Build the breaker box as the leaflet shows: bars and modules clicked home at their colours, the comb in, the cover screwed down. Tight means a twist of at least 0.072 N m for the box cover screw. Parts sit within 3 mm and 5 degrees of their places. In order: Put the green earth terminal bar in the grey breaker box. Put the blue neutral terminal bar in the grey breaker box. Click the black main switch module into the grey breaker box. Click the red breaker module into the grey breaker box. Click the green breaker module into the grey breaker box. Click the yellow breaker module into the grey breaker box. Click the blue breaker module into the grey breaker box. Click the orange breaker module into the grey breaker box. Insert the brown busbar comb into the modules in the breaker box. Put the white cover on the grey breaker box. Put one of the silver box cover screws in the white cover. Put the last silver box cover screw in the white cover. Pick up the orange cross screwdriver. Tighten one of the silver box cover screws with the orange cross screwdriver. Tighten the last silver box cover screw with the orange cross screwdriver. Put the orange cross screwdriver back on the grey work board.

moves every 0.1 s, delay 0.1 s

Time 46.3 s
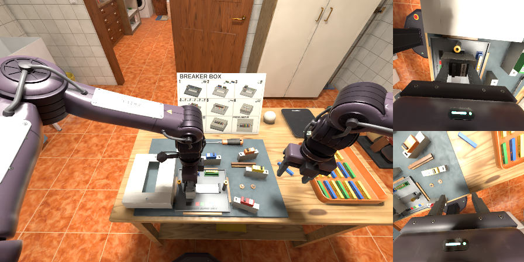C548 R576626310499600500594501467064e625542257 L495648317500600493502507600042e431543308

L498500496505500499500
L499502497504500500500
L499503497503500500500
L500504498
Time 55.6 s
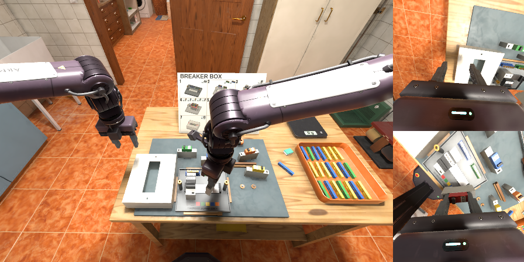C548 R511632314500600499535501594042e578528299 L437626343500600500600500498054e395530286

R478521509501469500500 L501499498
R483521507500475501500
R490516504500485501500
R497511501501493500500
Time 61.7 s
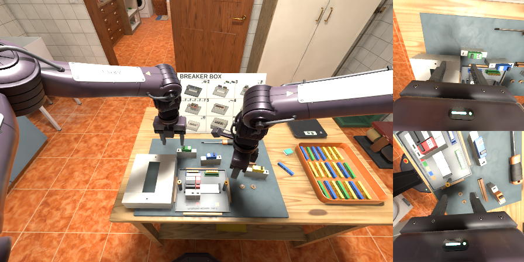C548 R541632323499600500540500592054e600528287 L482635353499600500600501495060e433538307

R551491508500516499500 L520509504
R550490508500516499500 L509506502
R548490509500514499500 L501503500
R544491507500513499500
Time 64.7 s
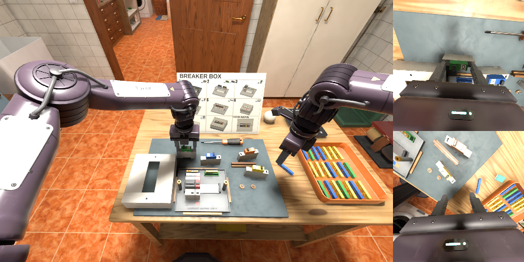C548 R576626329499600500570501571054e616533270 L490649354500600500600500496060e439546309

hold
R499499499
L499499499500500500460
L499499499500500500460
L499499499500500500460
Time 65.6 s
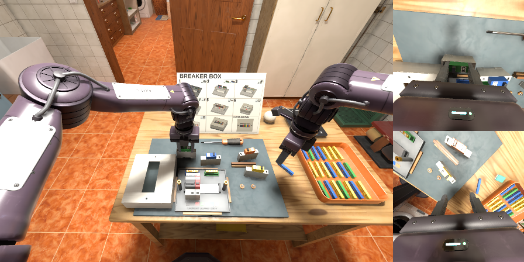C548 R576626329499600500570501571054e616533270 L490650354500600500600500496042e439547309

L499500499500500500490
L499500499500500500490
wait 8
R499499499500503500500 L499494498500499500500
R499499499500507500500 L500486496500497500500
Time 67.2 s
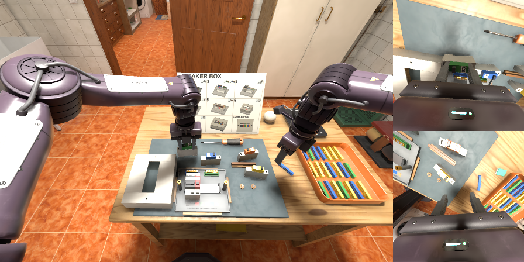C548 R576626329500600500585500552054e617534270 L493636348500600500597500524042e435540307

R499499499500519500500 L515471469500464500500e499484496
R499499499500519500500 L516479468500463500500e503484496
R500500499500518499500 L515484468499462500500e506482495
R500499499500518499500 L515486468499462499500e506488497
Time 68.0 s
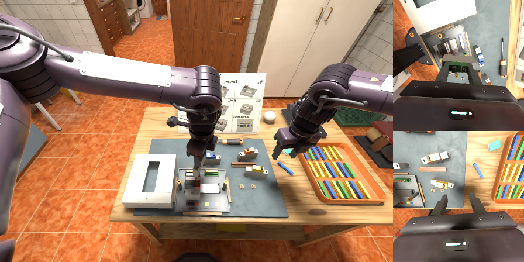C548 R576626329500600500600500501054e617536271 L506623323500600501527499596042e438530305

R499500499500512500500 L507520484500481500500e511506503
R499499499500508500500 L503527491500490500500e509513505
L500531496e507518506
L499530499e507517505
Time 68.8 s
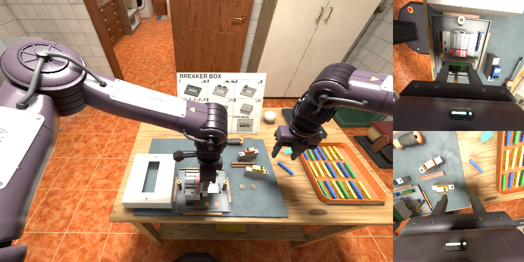C548 R576626329500600500599500484054e617536271 L509642317500600500502500600042e443538308

hold
hold
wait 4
L498502499
L497506500498499499500
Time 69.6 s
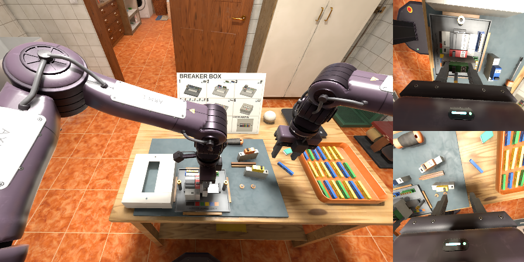C548 R576626329500600500599500484054e617536271 L508643317500600499502501600042e443539308

L496508501497499499500
L495509501497500500500
L496508501497500500500
L497506499497500500500
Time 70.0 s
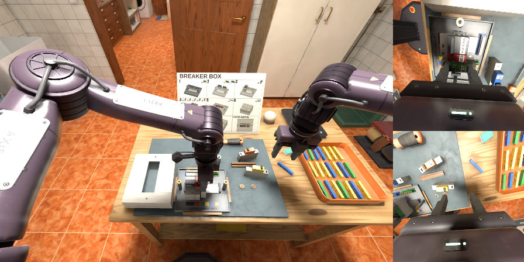C548 R576626329500600500599500484054e617536271 L507646317500600495502505600042e442542308

L497503498
L497501496
L498501495503500499500
L498501495505500499500
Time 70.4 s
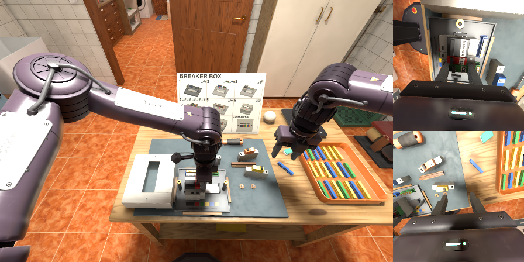C548 R576626329500600500599500484054e617536271 L506648317501600497502503600042e441542309

L499503496504500500500
L499505497503499500500
L499506498
L499507499
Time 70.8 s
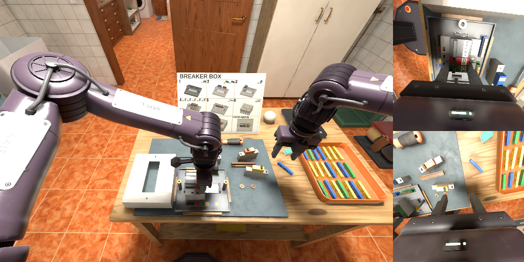C548 R576626329500600500599500484054e617536271 L506648317500600501502499600042e442542309

L499507499
L499504499
L499501499
L499498499
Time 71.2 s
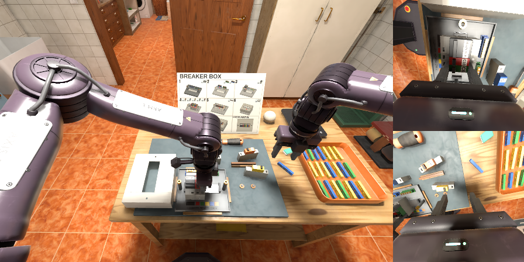C548 R576626329500600500599500484054e617536271 L506649316500600500502500600042e442543309

hold
hold
hold
R499499498
L499498499500500500514
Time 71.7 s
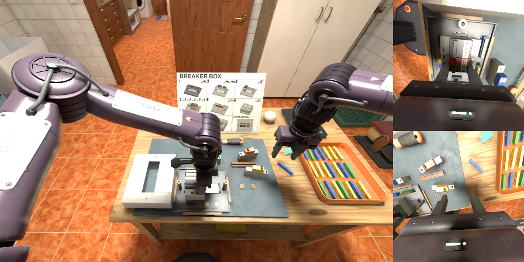C548 R576626329500600500599500484054e617536271 L506649316500600500502500600042e441543309

L499498499500500500512
hold
hold
hold
hold
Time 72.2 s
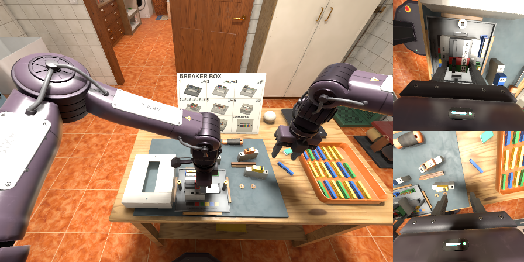C548 R576626329500600500599500484054e617536271 L506648316500600500502500600054e441543309

hold
hold
R494503499500501500506 L499494499
R487507500500502500500 L498486499
R478513501501502499500 L492479499
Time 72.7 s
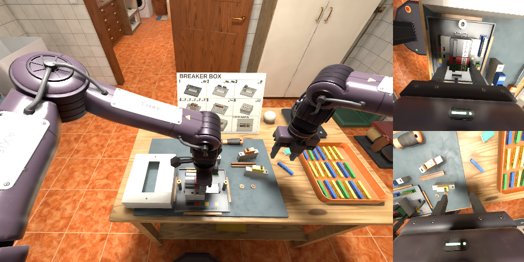C548 R573628330500600500598500482054e616536273 L506644316500600500502500600054e440541308

R472519501501503499500e484501522 L484476500e484483495
R471522501500503500500 L471479503
R475520501500502500500 L461484504
R484515500 L454488504
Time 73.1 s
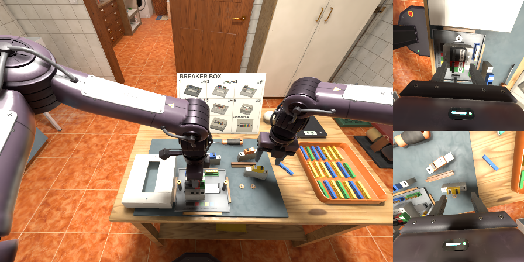C548 R563637330501600500598499479060e610538282 L495637318501600500502500600054e429535305

R493509499500501500500 L451490504e459491485
L451490504e460491482
L450490504e460494479
R499499499 L450490504e462496477
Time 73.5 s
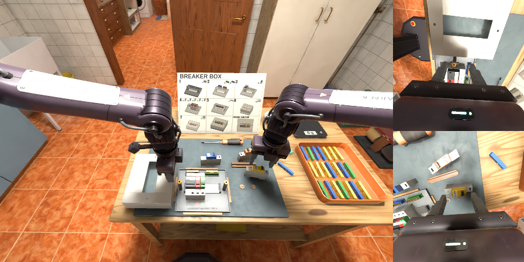C548 R561639330501600500598499478060e609539283 L473632320501600500502500600054e410531297

L450490504e463498475
L450491505e468499475
L450491505
L452491504
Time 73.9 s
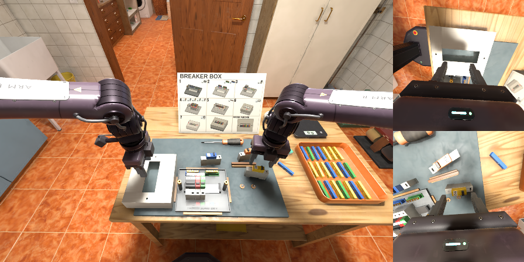C548 R561639330501600500598499478060e609539283 L452628323501600500502500600054e394530285

L455491503500501501500
L467493503
L480496502
L490498501
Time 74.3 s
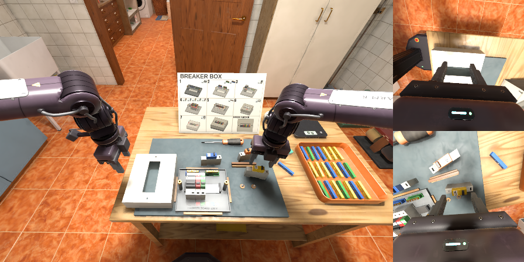C548 R561639331501600500598499478060e609539283 L437626325501600500503500600054e386532276

hold
hold
L501499498
hold
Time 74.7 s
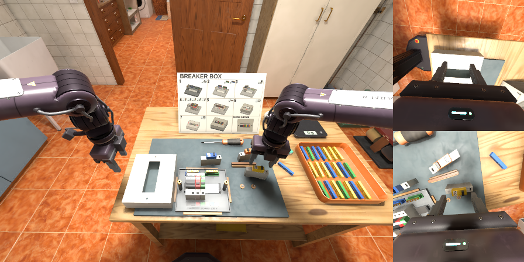C548 R561639330501600500598499478060e609539283 L436626325500600500503500600054e385532276

hold
R501499499
L501499499
hold
hold
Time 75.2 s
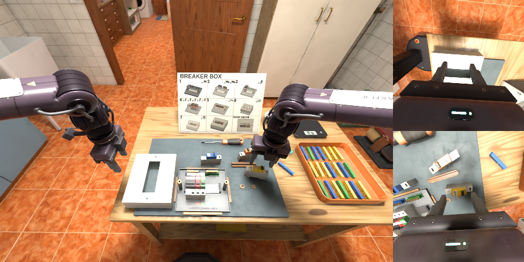C548 R561639330501600500598499478060e609539283 L436625325500600500503500600054e386532276

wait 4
R501503499
R501506499
R501511499501499501500
R501515500
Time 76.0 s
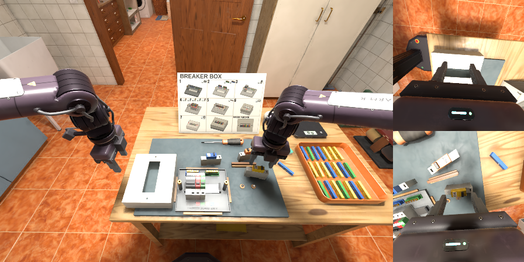C548 R562643331500600500598500479060e609541283 L436626325500600500503500600054e386532276

R501517500
R501516500500499500500
R500513500
R500508499
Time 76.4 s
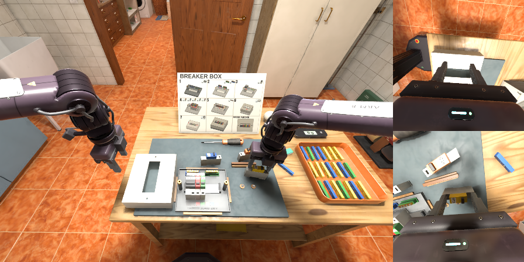C548 R562650331500600500598500480060e608544285 L436626325500600500503500600054e385532276

hold
hold
R500499499501500500460
R500500499501500500460
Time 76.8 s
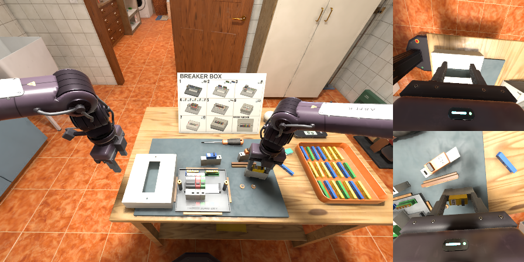C548 R562650331500600501598500480060e609544285 L436625325500600500503500600054e385532276

R500500499500500500460
hold
R500499499
R500499499500500500460
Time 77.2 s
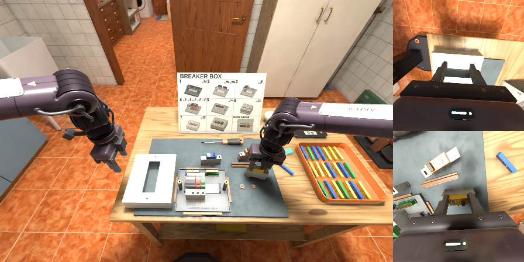C548 R562650331500600500598500480042e608544285 L436625325500600500503500600054e386532276

R501499499500500500490
R501499499500500501490
R500499499500500501490
hold
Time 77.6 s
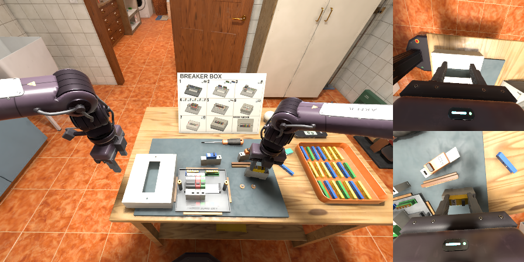C548 R562650331499600500598501480042e609544285 L436625325500600500503500600054e385532276

hold
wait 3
R499494499500501500500
R496488498500503500500
R488480495500510500500e496492502
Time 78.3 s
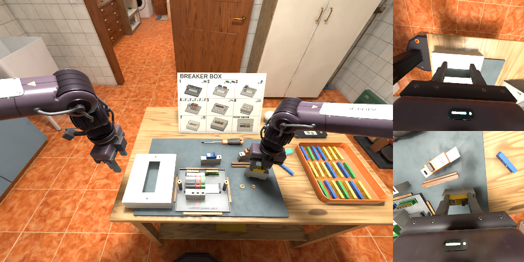C548 R561649331499600500598501479042e609544285 L436625325500600500503500600054e385532276

R477474491500519500500e492489505
R466472488500527499500
R460472487500533499500
R457473486500536500500e479492515
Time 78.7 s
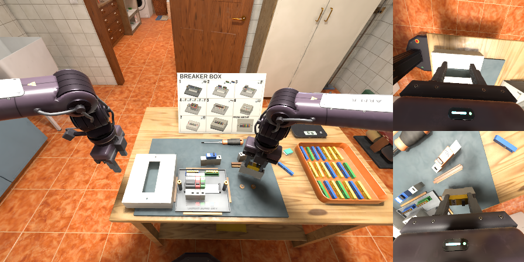C548 R550638327500600501586500449042e604540288 L436626325500600500503500600054e385532276

R456475485500537501500e473484515
R456479485500536501500e470479514
R458486486500535500500e467483515
R461501487499534500500e469497517
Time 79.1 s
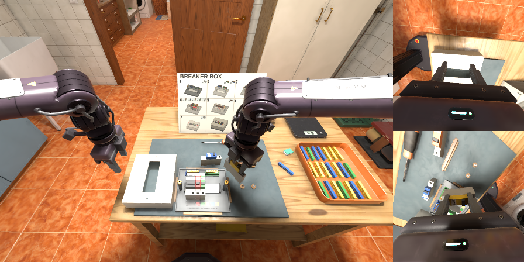C548 R531628322500600501546501411042e592532294 L436626325500600500503500600054e386532276

R465516488500531500500
R472527490500525500500
R479529492500519501500
R488523495500511501500
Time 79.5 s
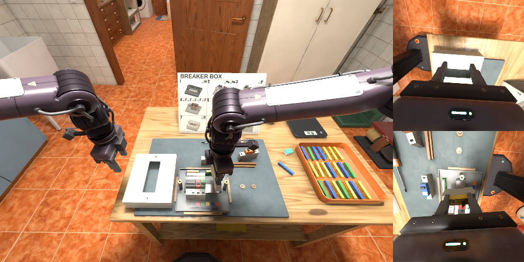C548 R515638317501600500502500400042e581539301 L436626325500600500503500600054e386532276

R495514497501505501500
R500506498
R501501498500500500500
hold
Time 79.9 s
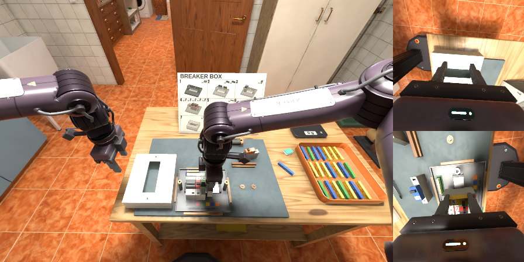C548 R514642316500600501498501400042e579542303 L436626325500600500503500600054e386532276

hold
hold
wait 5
L502499499
hold
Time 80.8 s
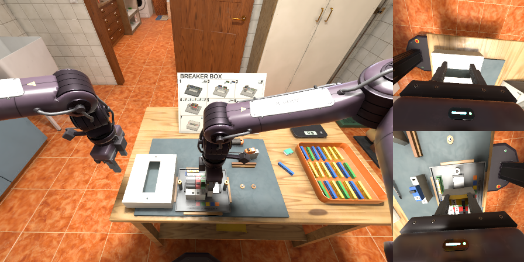C548 R514642317501600500498500400042e579542303 L437626325500600500503500600054e386532276

hold
hold
R500503500499500500500
R500506500498500500500
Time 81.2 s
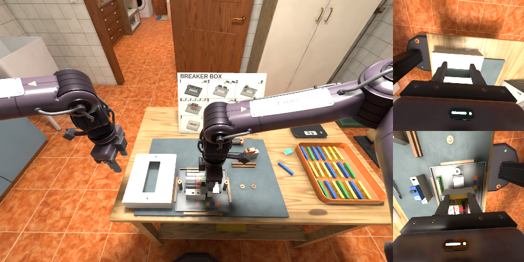C548 R514642317501600500498500400042e579542303 L437626325500600500503500600054e386532276

R499508501497500500500
R499509501496500501500
R499508501496500501500
R500507500497500500500
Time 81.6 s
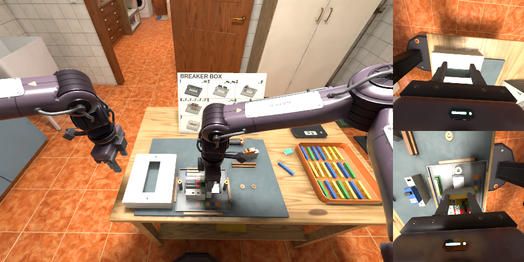C548 R513647318500600494498494400042e577545304 L437626325500600500503500600054e386532276

R499504498
R499501496
R499500495503500501500
R500501495505500500500
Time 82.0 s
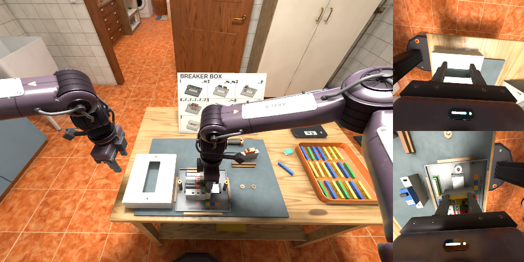C548 R512648317500600496498496400042e577546304 L437626325500600500503500600054e386532276

R500502496505500500500
R500504497
R501506498501500501500e500500500
R501508498e498502501 Le503497502
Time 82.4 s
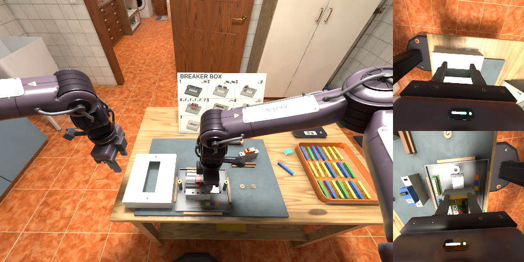C548 R512649317500600500498500400042e577545305 L437626325500600500503500600054e386532277

hold
R500504499
R501501499
R501498499
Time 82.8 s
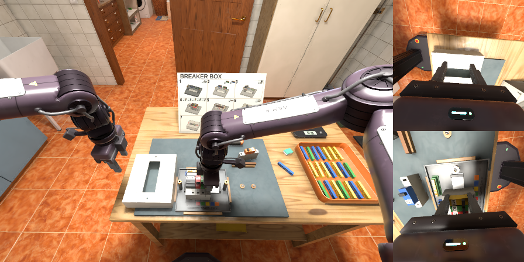C548 R512649316501600500498500400042e576546305 L437626325500600500503500600054e386531277

hold
hold
hold
R501498499500500500514
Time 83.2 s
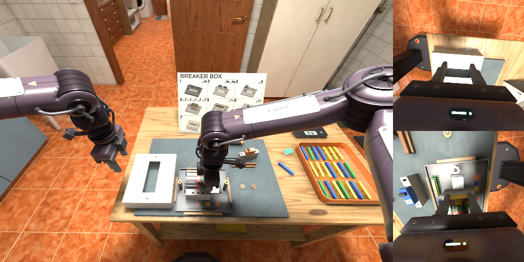C548 R512649316500600500498500400042e577545304 L437625325500600500503500600054e386531276

R501498499500500500512
hold
hold
hold
hold
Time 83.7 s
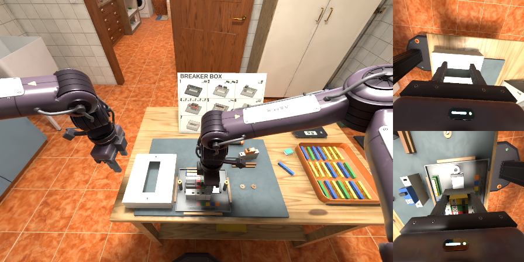C548 R512648316500600500498500400054e577545304 L437625325500600500503500600054e386531276

hold
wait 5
R501494499500499500500
R502487500500498500506
R502480504500493500500
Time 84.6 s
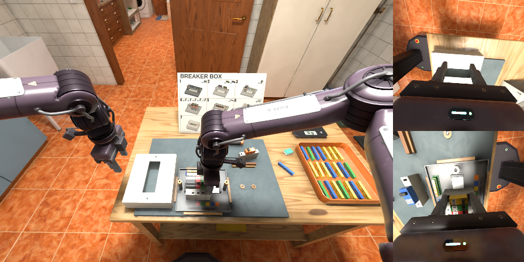C548 R512647316501600500499500400054e577544304 L437626325500600500503500600054e386531276

R502476508500486500500
R502480513500478500500
R503488517500471501500
R504494520500468501500e493490499
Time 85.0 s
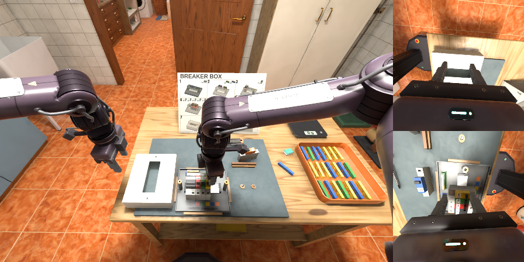C548 R513638321500600500525500403054e578538302 L437625325500600500503500600054e386531276

R504497521500466500500e490490500
R503499521500465500500e490491500
R504499521500466500500e490492500
R504499521500466500500e490492500
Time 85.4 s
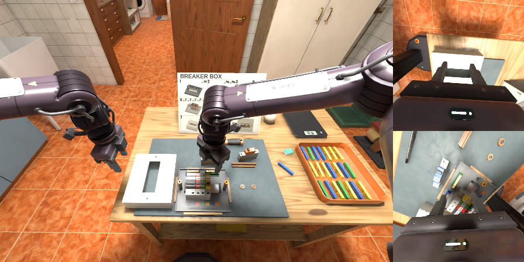C548 R514637331500600499570499428060e574533302 L437625325500600500503500600054e386531276

R503499520501465501500 L501499499
R504499520501465501500
R504499521500466500500
R503501518500471500500
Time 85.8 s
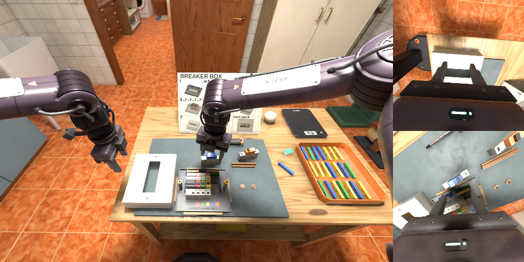C548 R516637340500600500597500474060e569531302 L437626325500600500503500600054e386531276

R503503514501476500500e493506503
R503504508501485500500e497510504
R502505503500493500500e497507503
hold
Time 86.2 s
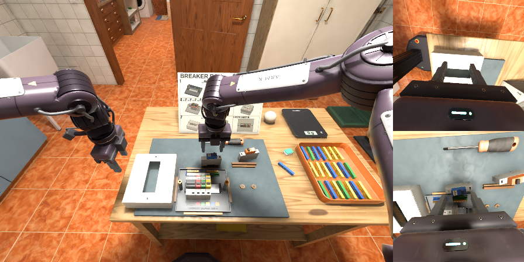C548 R517639346500600500600500505060e567533303 L437626325500600500503500600054e386531276

hold
hold
hold
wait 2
R501502499
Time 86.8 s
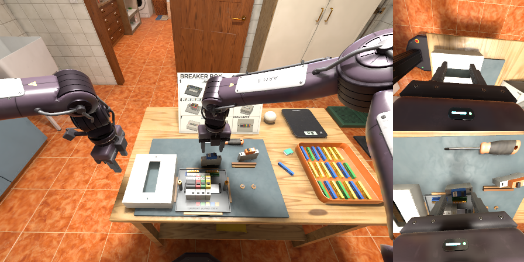C548 R517639346500600500600500505060e567533303 L437626325500600500503500600054e386531276

R501506499
R501511499
R502515499500499501500
R502517499e500516504
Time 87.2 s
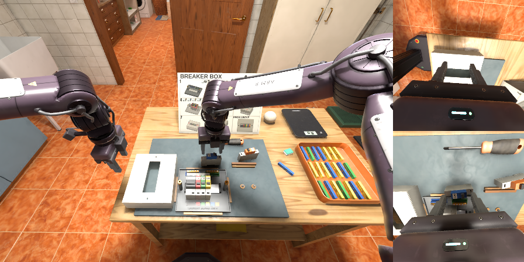C548 R517645346500600499600500506060e567536304 L437626325500600500503500600054e386531276

R501516499e502518504
R501512499e501514503
R501507499
R501503499
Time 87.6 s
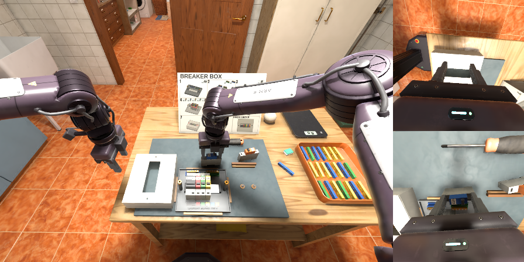C548 R517650346500600499600501506060e567541305 L437626325500600500503500600054e386531276

hold
hold
R501499499501500500460
R501499499501500500460
R501499499500500500460
